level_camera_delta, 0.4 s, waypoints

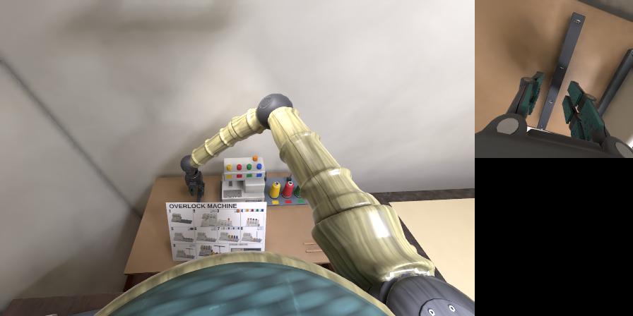R -229 859 571, 0 100 1, 100 0 5, 46. Base. Head -13 46. Camera 921, 0 72 70, 100 0 0

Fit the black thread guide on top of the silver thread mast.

R505534503 B500500500
